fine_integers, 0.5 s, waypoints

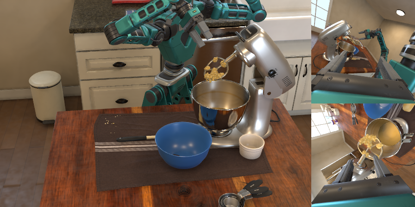R 440 -370 1325, 76 -8 -65, -62 23 -75, 60. L 244 96 1373, 32 -94 -7, -89 -33 31, 94. Camera 1273 -1664 2027, -54 64 -55, 77 64 -1
44019,-37002,132540,-14515,19158,-7579,6000,24365,9583,137257,15993,-7932,11851,9400

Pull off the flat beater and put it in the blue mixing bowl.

49935,-35274,130932,-9950,22676,-1987,6000,24372,9593,137244,15992,-7936,11847,9400
